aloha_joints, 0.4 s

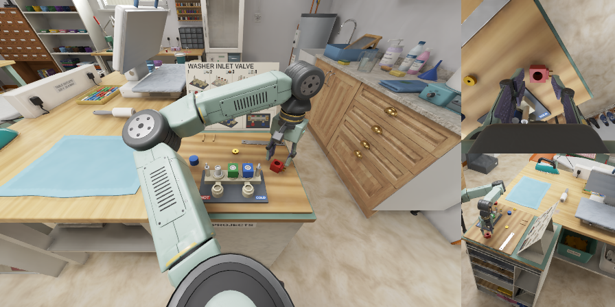R joints -36 105 69 112 68 103 136, 609 -165 72, 0 -1 -100, -61 -79 0, 51. Torso joints 559. Base. Head 0 43. Camera 239 0 434, 73 0 -68, 0 -100 0
[-0.624, 1.828, 1.198, 1.952, 1.186, 1.799, 2.379, 0.42, 0.559, 0.000, 0.000, 0.000, -0.002, 0.750]

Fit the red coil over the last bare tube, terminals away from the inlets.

[-0.625, 1.826, 1.203, 1.956, 1.189, 1.797, 2.374, 0.42, 0.559, 0.000, 0.000, 0.000, -0.003, 0.750]
